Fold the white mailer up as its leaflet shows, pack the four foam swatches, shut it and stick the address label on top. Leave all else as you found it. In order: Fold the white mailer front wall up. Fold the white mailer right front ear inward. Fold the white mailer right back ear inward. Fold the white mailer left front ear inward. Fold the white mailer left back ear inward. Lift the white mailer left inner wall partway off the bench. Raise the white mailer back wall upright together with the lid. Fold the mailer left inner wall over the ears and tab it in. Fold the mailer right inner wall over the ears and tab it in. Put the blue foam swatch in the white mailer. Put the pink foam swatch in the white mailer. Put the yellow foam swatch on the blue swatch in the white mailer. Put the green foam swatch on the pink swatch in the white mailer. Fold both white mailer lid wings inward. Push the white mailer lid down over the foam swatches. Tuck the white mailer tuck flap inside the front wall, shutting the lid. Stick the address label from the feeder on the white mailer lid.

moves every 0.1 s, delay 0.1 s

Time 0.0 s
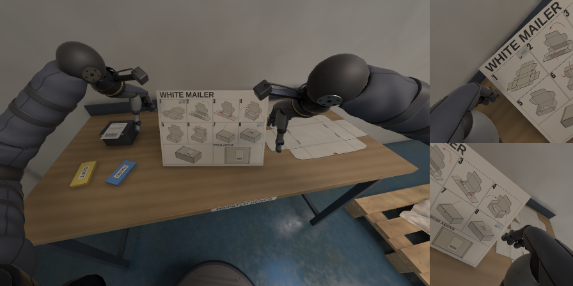C543 R544569333500600500511500599096t515488623i521606624m504606625r487607622l472604602e616542283 L440568355500600500489500401096t515512623i521394624m504394625r488393622l472396602e380563294 E506543

hold
R500498500 L500498500
R500494500e500494500 L500494500e500494500
R500489500e500488500 L500489500e500488500
R500483499e500483500 L500483499e500483499
R500478499e500479500 L500479499e500479500
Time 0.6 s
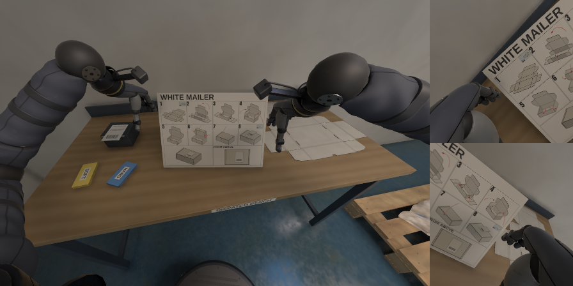C543 R544569333500600500511500599096t515488623i521606624m504606625r487607622l472604602e616542283 L440568355500600500489500401096t515512623i521394624m504394625r488393622l472396602e380563294 E506543

R500474500e499476500 L500474500e501477502
R500477500e499479500 L500476500e501479502
R500481500e499482501 L501481500e501482501
R500481500e500481501 L500481500e500481500
R500478500e500478500 L500478500e500478500
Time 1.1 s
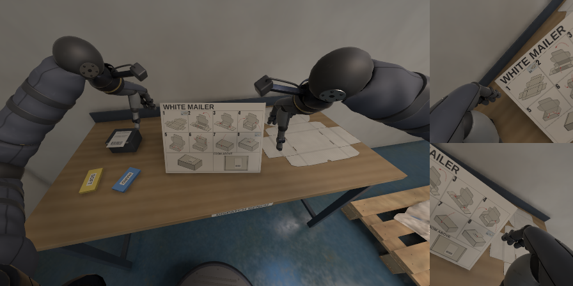C543 R544567333500600500511500599096t515488623i521606624m504606625r487607622l472604602e616541283 L440567355500600500489500401096t515512623i521394624m504394625r488393622l472396602e381562294 E506543

R500479499e500479500 L500479499e500479500
R500479499e500479500 L500479499e500479500
R500479500e500479500 L500479500e500479500
R500479501e500479500 L500479501e500479500
R500479500e500479500 L500479500e500479500
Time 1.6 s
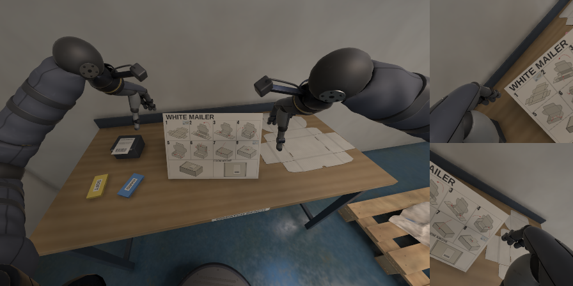C543 R544567333500600500511500599096t515488623i521606624m504606625r487607622l472604602e616541283 L440567355500600500489500401096t515512623i521394624m504394625r488393622l472396602e381562295 E506543

R500479500e500479500 L500479500e500479500
R500479499e500480500 L500479499e500479500
R500480500e500481500 L500481500e500480500
R500482500e500482500 L500482500e500482500
R500483500e500482500 L500482500e500482500
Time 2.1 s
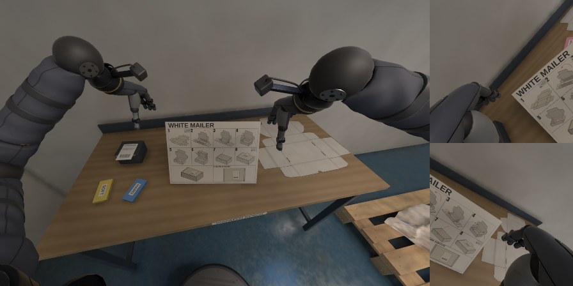C543 R544567333500600500511500599096t515488623i521606624m504606625r487607622l472604602e615541283 L440566355500600500489500401096t515512623i521394624m504394625r488393622l472396602e381562295 E506543

R500482500e500482500 L500482500e500482500
R500482500e500482500 L500482500e500482500
R500484500e501483500 L500484500e500483499
R500488500e501485499 L500488500e499485497
Re501491499 Le498491497
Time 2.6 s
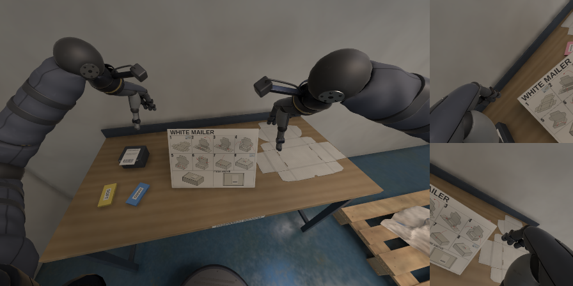C543 R544568333500600500511500599096t515488623i521606624m504606625r487607622l472604602e616542283 L440568356500600500489500401096t515512623i521394624m504394625r488393622l472396602e380563294 E506543

L500499499
hold
R500499500
hold
hold
B500500497
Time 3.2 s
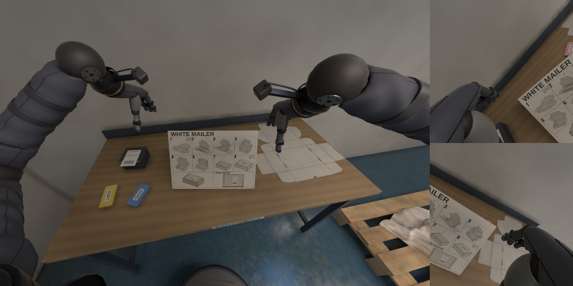C543 R544569333500600500511500599096t515488623i521606624m504606625r487607622l472604602e616542283 L440568355500600500489500401096t515512623i521394624m504394625r488393622l472396602e380563294 E506543

B500500491
B500500483
B500500474
R502500499 L502500500 B500500466
B500500458
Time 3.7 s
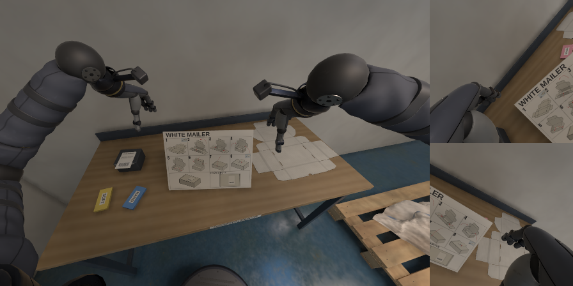C543 R544569333500600500511500599096t515488623i521606624m504606625r487607622l472604602e617542281 L440568355500600500489500401096t515512623i521394624m504394625r487393622l472396602e381563295 E506543

L502499500 B500500451
R501499500 B500500445
B500500439
L501500500 B500500434
R501500499 B500500429
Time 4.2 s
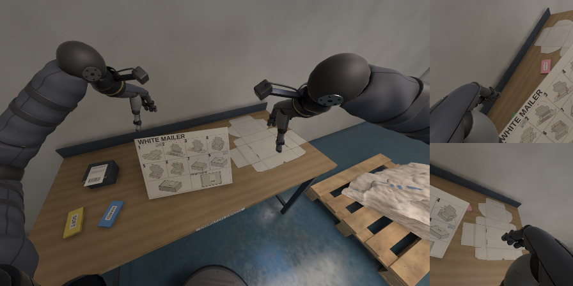C543 R544569332500600500511500599096t515488623i521606624m504606625r487607622l472604602e618542279 L441568355500600500489500401096t515512623i521394624m504394625r487393622l472396602e383563297 E506543

B500500425
B500500421
B500500419
L501499500 B500500417
B500500416
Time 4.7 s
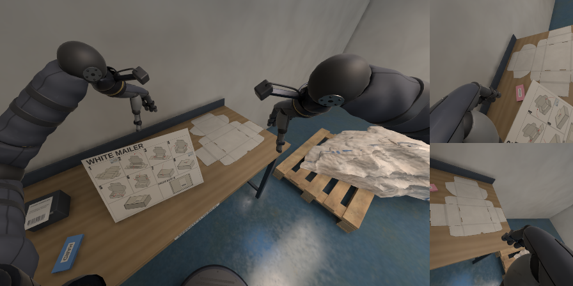C543 R545569332500600500511500599096t515488623i521606624m504606625r487607622l472604602e618542279 L441568356500600500489500401096t515512623i521394624m504394625r487393622l472396602e383563298 E506543

B500500416
B500500417
B500500419
B500500421
B500500424
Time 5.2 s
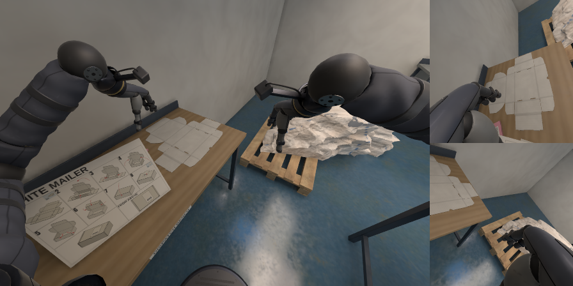C543 R544569332500600500511500599096t515488623i521606624m504606625r487607622l472604602e618542279 L441568356500600500489500401096t515512623i521394624m504394625r488393622l472396602e383563298 E506543

B500500428
L499500499 B500500433
B500500439
B500500445
B500500451
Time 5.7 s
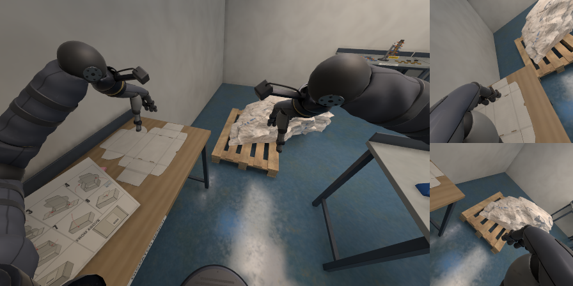C543 R544569332500600500511500599096t515488623i521606624m504606625r487607622l472604602e616542282 L441568356500600500489500401096t515512623i521394624m504394625r488393622l472396602e380563294 E506543

B500500458
B500500466
R499500500 L499500499 B500500474
B500500482
B500500490
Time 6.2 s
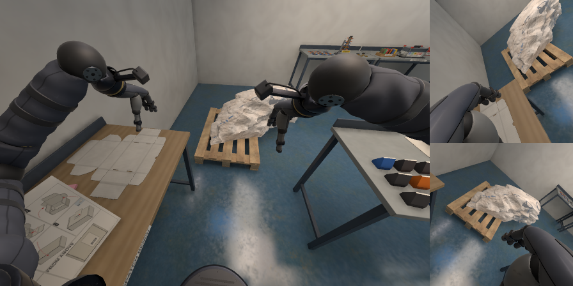C543 R544569332500600500511500599096t515488623i521606624m504606625r487607622l472604602e616542283 L441568356500600500489500401096t515512623i521394624m504394625r488393622l472396602e380563294 E506543

R498500500 L498500500 B501500497
B505500500
B511500500
B518500500
R501501503 B524500500
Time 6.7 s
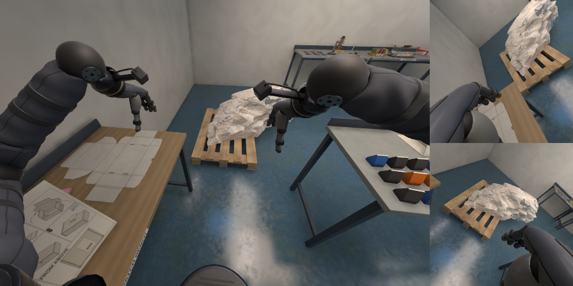C543 R544568333500600500511500599096t515488623i521606624m504606625r487607622l472604602e616542285 L440568356500600500489500401096t515512623i521394624m504394625r488393622l472396602e380563296 E506543

B530500500
B535500500
B541500500
R500500501 B546500500
B551500500
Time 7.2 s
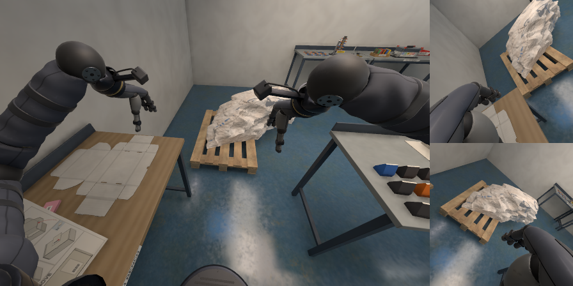C543 R544568333500600500511500599096t515488623i521606624m504606625r487607622l472604602e616542286 L440568356500600500489500401096t515512623i521394624m504394625r488393622l472396602e380563297 E506543

B555500500
B559500500
B562500500
B566500500
B568500500
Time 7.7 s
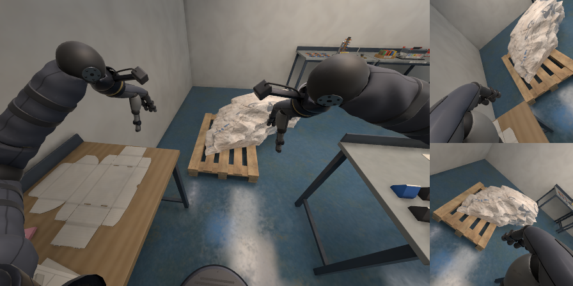C543 R544569333500600500511500599096t515488623i521606624m504606625r487607622l472604602e616542283 L440568356500600500489500401096t515512623i521394624m504394625r488393622l472396602e380563294 E506543

B570500500
B572500500
B573500500
B573500500
B573500499
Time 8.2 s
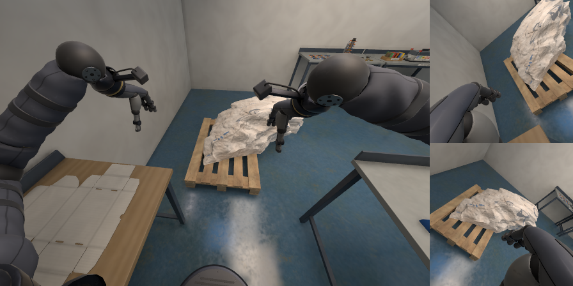C543 R544569333500600500511500599096t515488623i521606624m504606625r487607622l472604602e616542287 L440568355500600500489500401096t515512623i521394624m504394625r488393622l472396602e381563298 E506543

B573500499
B572500500
B570500500
B567500500
B564500500
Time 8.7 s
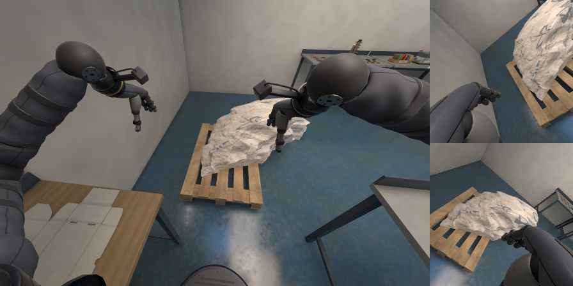C543 R544569332500600500511500599096t515488623i521606624m504606625r487607622l472604602e616542283 L440568355500600500489500401096t515512623i521394624m504394625r488393622l472396602e380563294 E506543

B561500500
B558500500
B553500500
B549500500
B544500499
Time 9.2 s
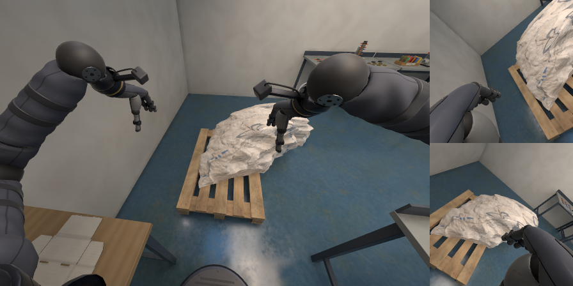C543 R544569332500600500511500599096t515488623i521606624m504606625r487607622l472604602e616542282 L440568355500600500489500401096t515512623i521394624m504394625r488393622l472396602e380563293 E506543

B539500499
B533500500
B527500500
B521500500
B515500500
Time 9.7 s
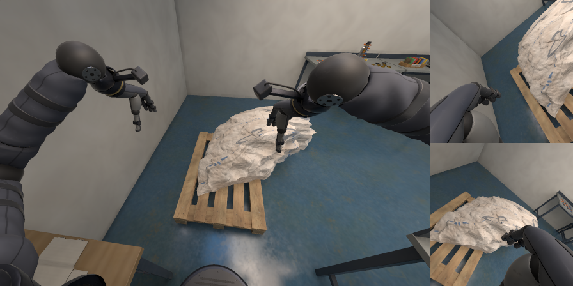C543 R544569332500600500511500599096t515488623i521606624m504606625r487607622l472604602e616542283 L440569355500600500489500401096t515512623i521394624m504394625r488393622l472396602e380563294 E506543

B509500500
B503500501
B500500504
B500500510
B500500517
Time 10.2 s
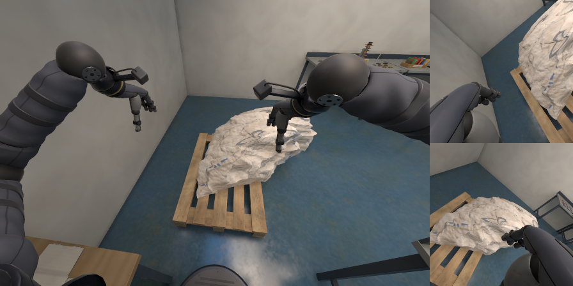C543 R544569333500600500511500599096t515488623i521606624m504606625r487607622l472604602e616542283 L440568355500600500489500401096t515512623i521394624m504394625r488393622l472396602e380563294 E506543

B500500524
B500500531
R499500500 L498500499 B500500537
B500500542
R499499499 B500500547
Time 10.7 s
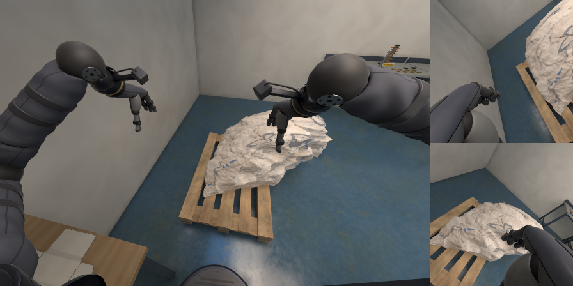C543 R544569333500600500511500599096t515488623i521606624m504606625r487607622l472604602e615542285 L440568355500600500489500401096t515512623i521394624m504394625r488393622l472396602e378563292 E506543

R499499500 B500500552
B500500557
R499500500 B500500562
L499500499 B500500567
B500500571
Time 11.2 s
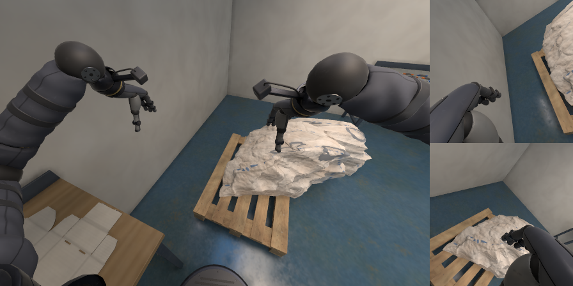C543 R544569333500600500511500599096t515488623i521606624m504606625r487607622l472604602e614542286 L440568355500600500489500401096t515512623i521394624m504394625r488393622l472396602e378563290 E506543

B500500574
B500500577
R500500500 B500500580
B500500582
L499499499 B500500584
